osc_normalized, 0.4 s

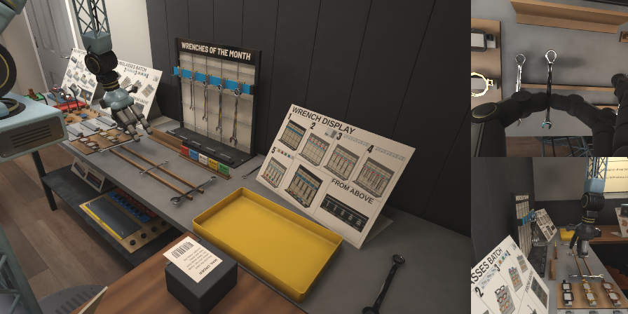R 525 114 953, 16 -10 -98, -11 -99 8, 0, tips 0 -13 157, 30 100 174, 0 9 160, -30 99 175. Camera -171 -827 1437, 75 46 -48, 53 -84 3

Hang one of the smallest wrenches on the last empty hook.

[0.197, -0.044, 0.242, 0.002, -0.276, 0.003, 1.00, 0.000, 0.000, 0.000, 0.000, -0.021, 0.012, 0.000, 0.000, 0.000, 0.000, 0.000, 0.000]
